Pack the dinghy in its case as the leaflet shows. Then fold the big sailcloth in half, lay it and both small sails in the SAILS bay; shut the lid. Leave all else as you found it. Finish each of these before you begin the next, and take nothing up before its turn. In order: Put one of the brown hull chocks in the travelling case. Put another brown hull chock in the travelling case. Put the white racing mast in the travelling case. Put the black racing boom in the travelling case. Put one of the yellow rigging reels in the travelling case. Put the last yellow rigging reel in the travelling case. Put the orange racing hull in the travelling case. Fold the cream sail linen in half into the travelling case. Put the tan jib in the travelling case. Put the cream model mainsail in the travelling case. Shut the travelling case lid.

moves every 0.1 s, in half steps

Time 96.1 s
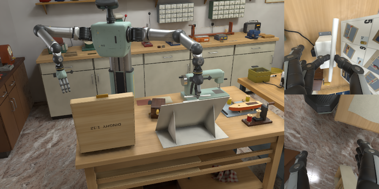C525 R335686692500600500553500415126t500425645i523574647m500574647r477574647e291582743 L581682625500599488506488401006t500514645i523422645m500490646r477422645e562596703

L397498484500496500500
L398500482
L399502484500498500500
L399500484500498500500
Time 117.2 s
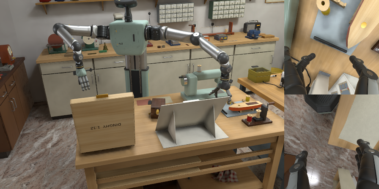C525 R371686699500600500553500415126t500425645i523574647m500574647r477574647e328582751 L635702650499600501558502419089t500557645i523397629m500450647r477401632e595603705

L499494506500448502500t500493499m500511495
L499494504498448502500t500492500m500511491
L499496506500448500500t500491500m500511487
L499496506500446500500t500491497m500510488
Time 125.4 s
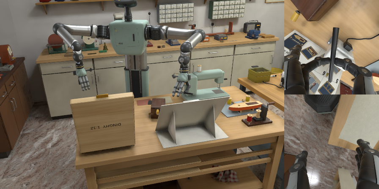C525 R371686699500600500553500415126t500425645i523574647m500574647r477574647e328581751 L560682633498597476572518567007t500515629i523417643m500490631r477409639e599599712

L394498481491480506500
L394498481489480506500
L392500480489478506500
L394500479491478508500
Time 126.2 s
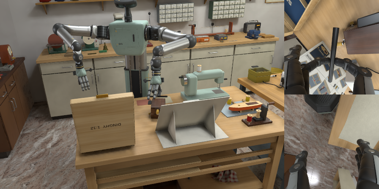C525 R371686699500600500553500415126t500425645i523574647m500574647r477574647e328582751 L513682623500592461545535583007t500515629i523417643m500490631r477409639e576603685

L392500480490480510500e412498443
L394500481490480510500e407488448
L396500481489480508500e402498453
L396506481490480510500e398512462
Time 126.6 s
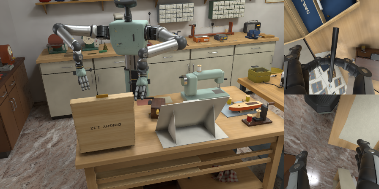C525 R371686699500600500553500415126t500425645i523574647m500574647r477574647e328581751 L489683617501589455529543585007t500515629i523417643m500490631r477409639e556602673

L396512481490480510500e399520468
L398518480490480510500e397522475
L400526482490482510500e396524483
L402530482490484510500e400536492
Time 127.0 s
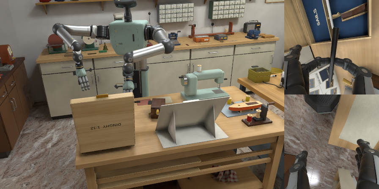C525 R370686699500600500553500415126t500425645i523574647m500574647r477574647e328582751 L466687612502586448512551585007t500515629i523417643m500490631r477409639e534606667

L407536483490484510500
L424550487492486510500
L443562489493488508500
L468568494495494505500
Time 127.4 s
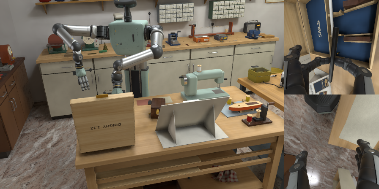C525 R370686699500600500553500415126t500425645i523574647m500574647r477574647e328582751 L448698608503583444499556583007t500515629i523417643m500490631r477409639e515616668

L489562498
L502538502t500496497i500501500m500504498
hold
L504498501
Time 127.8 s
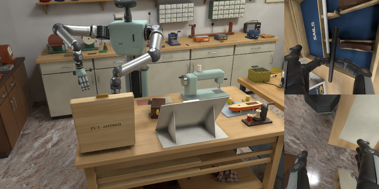C525 R370686699500600500553500415126t500425645i523574647m500574647r477574647e328582751 L447707608502582443499557582007t500515628i523418643m500490631r477409639e513621670

L502498502
B500499500
B503493504
B507481510
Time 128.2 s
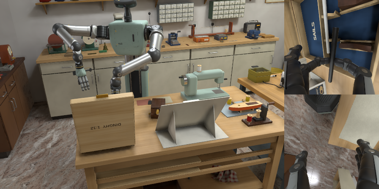C525 R370686699500600500553500415126t500425645i523574647m500574647r477574647e327582750 L446707608502582443498557582007t500514628i523418643m500490631r477409639e512621670

B512467517
L494500499500498498500 B517456523
B520450527
B521446528
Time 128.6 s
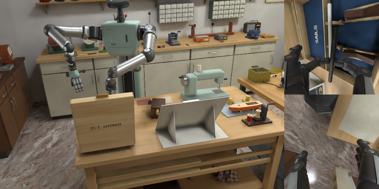C525 R357686690500600500558500419126t500425645i523574647m500574647r477574647e310582738 L439707604506582443493557582007t500514628i523418643m500490631r477409639e500621670

B521446529
B520450527
B517458523
B512468517
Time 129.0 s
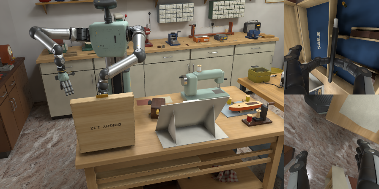C525 R341686677501600500565500424126t500425645i523574647m500574647r477574647e291582722 L430707598511582444486557581007t500514628i523418643m500490631r477409639e487621670

B507481511
hold
L506496506
hold
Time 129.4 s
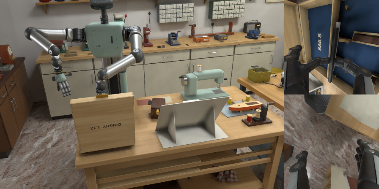C525 R338686674500600500566500425126t500425645i523574647m500574647r477574647e288581718 L429707597512582444484557580007t500514628i523418643m500490631r477409639e484621669

hold
R494502500
hold
hold
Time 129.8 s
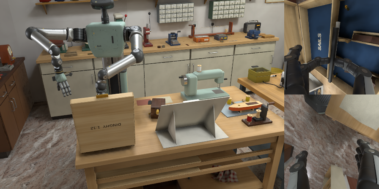C525 R338686674500600500566500425126t500425645i523574647m500574647r477574647e287582718 L429707597512582444485557580007t500514628i523418643m500490631r477409639e483621669

hold
hold
hold
L500510502
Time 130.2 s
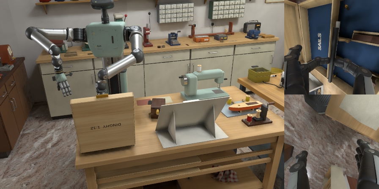C525 R338686674500600500566500425126t500425645i523574647m500574647r477574647e287582718 L429707597512582444484557580007t500514628i523418643m500490631r477409639e484621669

L500522504
L502528504
L502528504500500500500
L502526504t500497499m500505497
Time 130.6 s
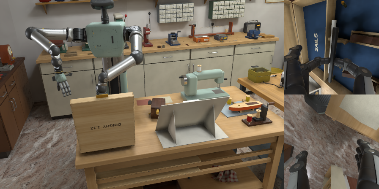C525 R338686674500600500566500425126t500425645i523574647m500574647r477574647e287582718 L429713597513582444484557580007t500514628i523418643m500490631r477409639e482624670

L502524504500500500500
L502522504
L502518504
L502514502
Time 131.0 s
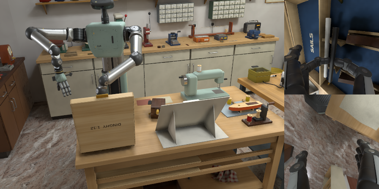C525 R338686674500600500566500425126t500425645i523574647m500574647r477574647e287582718 L429718598513582444485557581007t500515628i523418643m500490631r477409639e481627671

L502512502
L502508504
hold
L502498502
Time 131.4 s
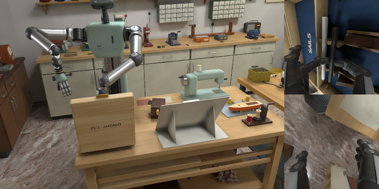C525 R338686674500600500566500425126t500425645i523574647m500574647r477574647e287582718 L429720598513582444485557581007t500514628i523418643m500490631r477409639e481628671

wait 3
L504498502
L506500502
hold
hold
Lt500498499m500504498
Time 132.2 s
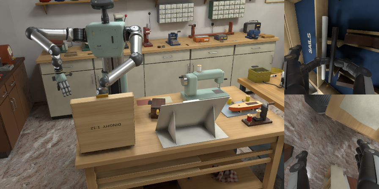C525 R338686674500600500566500425126t500425645i523574647m500574647r477574647e287582718 L429720598513582444485557581007t500514628i523418643m500490631r477409639e481628672

Lt500499500m500502500
Lt500501500m500499500
hold
Lt500501500
Lt500502500m500499500
Lt500503500m500497500
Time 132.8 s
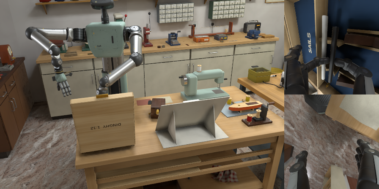C525 R338686674500600500566500425126t500425645i523574647m500574647r477574647e287582718 L429720598513582444485557581010t500516628i523418643m500488631r477409639e481628672

Lt500505500m500495500
Lm500496500
Lt500502501i500490494m500497500r500495496
L502494502t500499501i500487492r500494495
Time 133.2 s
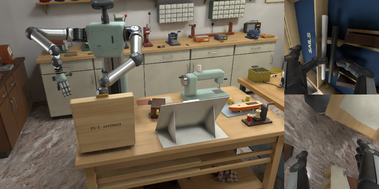C525 R338686674500600500566500425126t500425645i523574647m500574647r477574647e287582718 L430720598513582444485557581018t500520628i523416642m500484631r477408638e481628672

L502470502t500499501i500487492r500493495e500484494
L502444500i500490493r500492493e504470490
L502432502i500492494e506468490
L502434502i500494495
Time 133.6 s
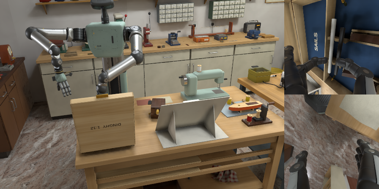C525 R338686674500600500566500425126t500425645i523574647m500574647r477574647e287582718 L430711598513582444484557580018t500519629i523402633m500483631r477400631e483623670

L502456500r500497498
L502484502i500497498
hold
hold
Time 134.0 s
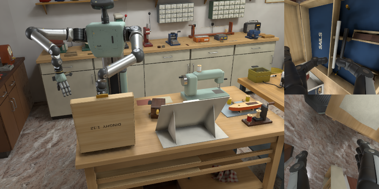C525 R338686674500600500566500425126t500425645i523574647m500574647r477574647e287582718 L430705598513582444484557581018t500519629i523398629m500483631r477397629e484620669

hold
B498506500
B495517500
L506498504500500500500 B492530500
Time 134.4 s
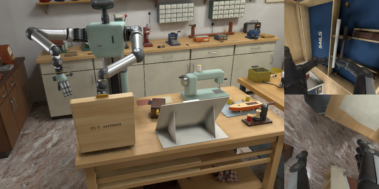C525 R340687675501600500566499425126t500425645i523574647m500574647r477574647e291582719 L431705598513582444485557581018t500519629i523397629m500483631r477397629e488620670

L512496504 B489542501
B487551501
B485557501
B484558501
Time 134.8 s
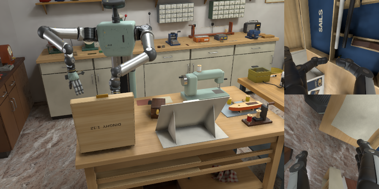C525 R364686679500600500567500425126t500425645i523574647m500574647r477574647e313581722 L456705602513582444484557581018t500519629i523397629m500483631r477397629e510620674

B484558501
B485554501
B487547501
B490538501
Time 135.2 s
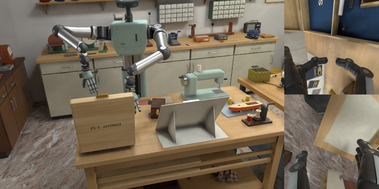C525 R388686684500600500567500425126t500425645i523574647m500574647r477574647e337582727 L480705608513582444484557581018t500519629i523397629m500483631r477397629e533620679

B493526500
B497513500
hold
hold
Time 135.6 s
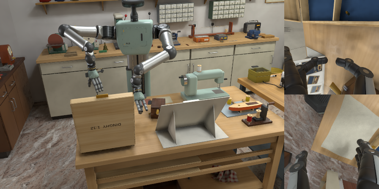C525 R396686685500600500567500426126t500425645i523574647m500574647r477574647e344582728 L488705609513582444484557581018t500519629i523397629m500483631r477397629e541620681

hold
hold
hold
hold
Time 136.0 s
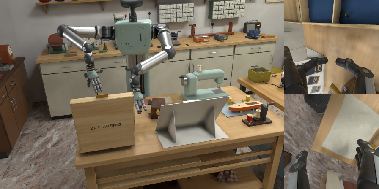C525 R395686685500600500567500425126t500425645i523574647m500574647r477574647e344582728 L487705609513582444484557581018t500519629i523397629m500483631r477397629e541620681

hold
hold
hold
hold
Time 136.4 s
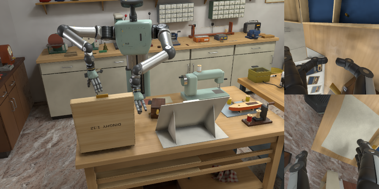C525 R395686685500600500567500425126t500425645i523574647m500574647r477574647e344582728 L487705609513582444484557581018t500519629i523397629m500483631r477397629e541620681

Lt500503503m500497502
Lt500515513m500484512
Lt500535518m500463517
Lt500548514m500453513
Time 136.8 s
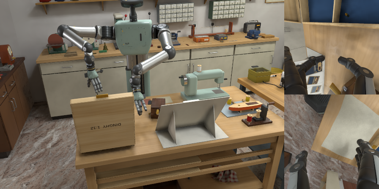C525 R395686685500600500567500425126t500425645i523574647m500574647r477574647e344582728 L487705609513582444484557581045t500531640i523397629m500468643r477397629e541620681

Lt500542506m500459504
Lt500526500m500475499
Lt500515497
Lm500496499
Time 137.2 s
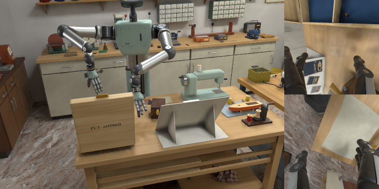C525 R395686685500600500567500425126t500425645i523574647m500574647r477574647e344582728 L487705609513582444484557581126t500572646i523397629m500427647r477397629e541620681

hold
L504474502t500498499m500504500
L506438504t500494499m500507500
L524422511502502500500t500491499m500510500
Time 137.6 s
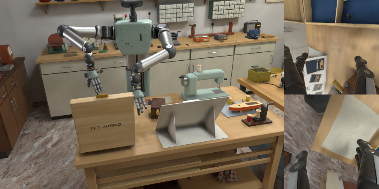C525 R395686685500600500567500425126t500425645i523574647m500574647r477574647e344582728 L487699609513582444484557580124t500572646i523397629m500430647r477397629e542618680

L553428520506506498500t500490499m500510499
L579446528508508498500t500491500m500510500e572462506
L593466533510508496500t500492500m500510500e586470514
L601480537510510496500t500493500m500511500
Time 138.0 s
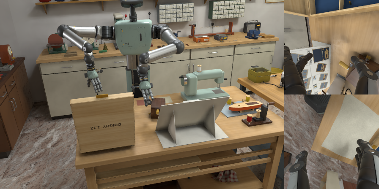C525 R395686685500600500567500425126t500425645i523574647m500574647r477574647e344582728 L502687615512585448490553584101t500561645i523397629m500443647r477397629e559610682

L603486537510510498500t500494500m500511500
L603490539512510498500t500493500m500511500
L603492539512510496500t500493500m500511500
L603494539512510496500t500492500m500512500e581486548
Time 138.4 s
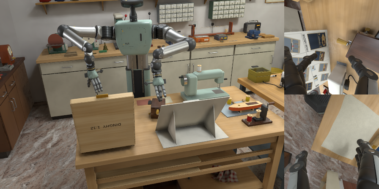C525 R395686685500600500567500425126t500425645i523574647m500574647r477574647e344582729 L524685623510588454498546589081t500554645i523397629m500456647r477397629e580609691

L603498539510510498500t500491500m500512500e582486556
L601498537510512498500t500491500m500511500e578488560
L601500537510512498500t500491500m500505500
L603498537510510498500t500491500m500504500
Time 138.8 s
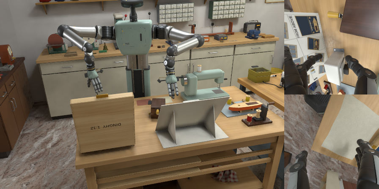C525 R395686685500600500567500425126t500425645i523574647m500574647r477574647e344582729 L547685631508591460507539592060t500545645i523397629m500468647r477397629e598606704

L601498537510510498500t500491500
L599498539512512498500t500491500
L599498539510512498500t500499499m500503499
L601498537510510500500t500497499i500503502m500508498r500502502
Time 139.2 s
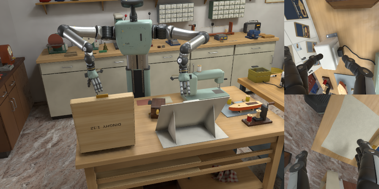C525 R395686685500600500567500425126t500425645i523574647m500574647r477574647e344582728 L569685640506594467515532594049t500537645i523397629m500470647r477397629e610604720

L601498537510510500500i500501500m500501500r500501500
L601498537510512498500t500495500i500499499m500498501
L599498537510512498500t500499500m500497501r500499499
L599498537510512500500t500497500i500500501m500504499r500498498
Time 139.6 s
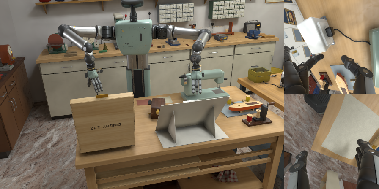C525 R395686685500600500567500425126t500425645i523574647m500574647r477574647e344582728 L591685648504596474524524594046t500534645i523397629m500471647r477401632e616602733

L599498539510512500500t500499500i500500501m500499500r500496497
L599498539510510500500t500497500r500496496
L601498537508510500500r500497497
L601500537508512500500
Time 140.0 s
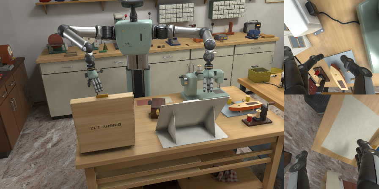C525 R395686685500600500567500425126t500425645i523574647m500574647r477574647e344582728 L614685656501598481532518593044t500533645i523398630m500471647r477398629e619600742

L599502539510512500500
L599504539510512500500i500498498
L597506537510512500500
L595508535508512500500e497500480
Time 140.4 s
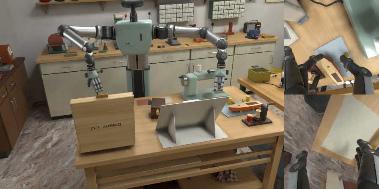C525 R396686685500600500567500425126t500425645i523574647m500574647r477574647e344582728 L636686665499599488540512591044t500532645i523399631m500470647r477397629e620600743

L595512537508512500500e493498470
L589524533508510500500
L573540528508510500500
L549556521
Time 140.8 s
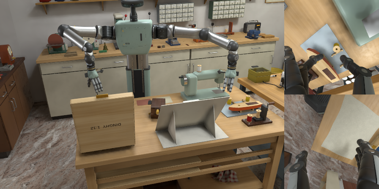C525 R396686685500600500567500425126t500425645i523574647m500574647r477574647e344582728 L653691671497600493547507588044t500532645i523399631m500470647r477397629e617602734

L522562511502502498500
L508548508
hold
L498500504
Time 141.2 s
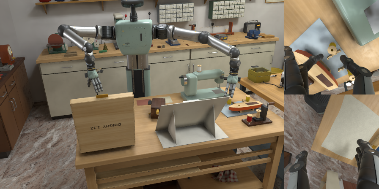C525 R396686685500600500567500425126t500425645i523574647m500574647r477574647e344582728 L659702673497600495549506587044t500532645i523399631m500470647r477397629e615606730

L498496502
hold
hold
hold
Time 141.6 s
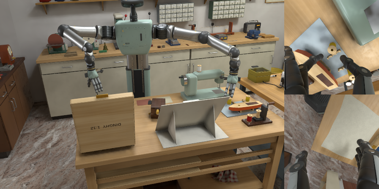C525 R396686685500600500567500425126t500425645i523574647m500574647r477574647e344582728 L659702673497600495549506587044t500532645i523399631m500470647r477397629e615606730

hold
L494496502
hold
hold
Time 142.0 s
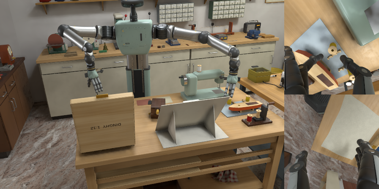C525 R396686685500600500567500425126t500425645i523574647m500574647r477574647e344582728 L658702673497600495549506587044t500532645i523399631m500470647r477397629e615606730

L498500504
L494518504
L492536502
L494538502
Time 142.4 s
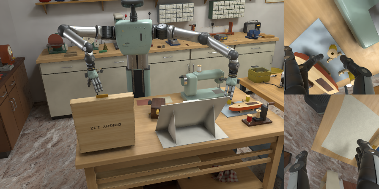C525 R396686685500600500567500425126t500425645i523574647m500574647r477574647e344582728 L658708673497600495549505587044t500532645i523399631m500470647r477397629e614608730

L496532502
L496528502
L498526502
L498514504
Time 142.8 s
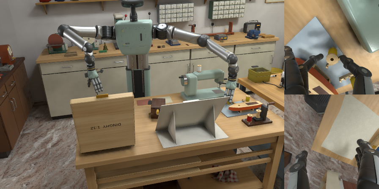C525 R396686685500600500567500425126t500425645i523574647m500574647r477574647e344582728 L658714673497600495549505587044t500532645i523399631m500470647r477397629e613612727

hold
hold
Lt500498500i500498498m500502500
Lt500495500m500505500
hold
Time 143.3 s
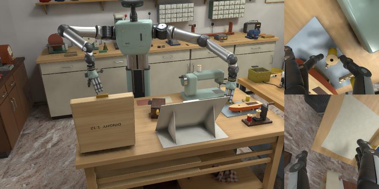C525 R396686685500600500567500425126t500425645i523574647m500574647r477574647e344582728 L658714674497600495549506587041t500530645i523399631m500472647r477397629e613612727

Lt500495500i500498498m500505500
Lt500495500m500505500
Lt500495500m500505500
Lt500495500m500505500
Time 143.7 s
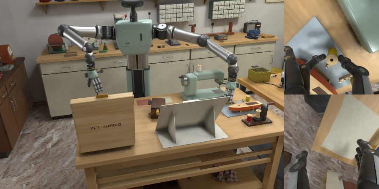C525 R396686685500600500567500425126t500425645i523574647m500574647r477574647e344582728 L658714673497600495549506587031t500526645i523400631m500477647r477397629e613612727

Lt500495500m500505500
Lt500499500m500501500
Lt500496499i500498498m500507498r500501501
Lt500493497i500501501m500513495r500506505
Lt500489496i500505504m500517493
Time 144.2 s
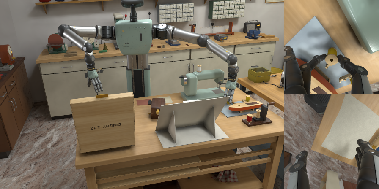C525 R396686685500600500567500425126t500425645i523574647m500574647r477574647e344582728 L658714673497600495549506587025t500523645i523401632m500480647r477399630e613612727

Li500507505m500516494r500506505
Lt500489497i500507505r500506505
Li500507505r500506505
Li500507504r500507505
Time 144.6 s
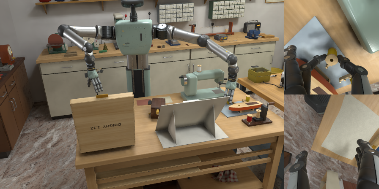C525 R396686685500600500567500425126t500425645i523574647m500574647r477574647e344582728 L658714673497600495549506587023t500522645i523408638m500481646r477406636e613612727

Li500507504r500507504
L498492502
L498468502i500506503r500506504
L496440502i500506503r500507504
